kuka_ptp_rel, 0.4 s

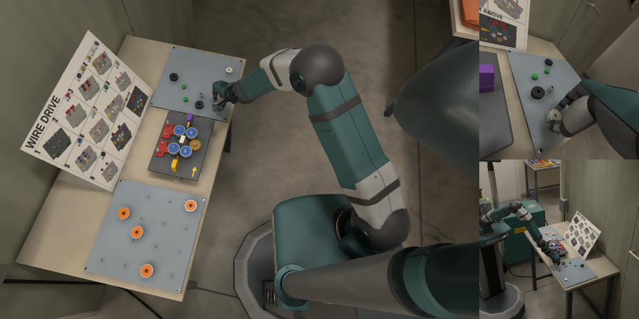R joints -33 52 100 -10 14, 560 355 894, -6 14 -99, 93 37 0, 10, tips 15 29 124, 15 65 125, 7 44 66. Torso joints 728. Base. Camera -61 329 1827, 39 -5 -92, -2 -100 5

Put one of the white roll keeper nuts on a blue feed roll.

PTP_REL {A1 -5.63, A2 -9.15, A3 7.20, A4 1.97, A5 0.06}
GRIP(0.0)
SET_middle({middle_x 0.1, middle_y 1.1, middle_z -2.9})
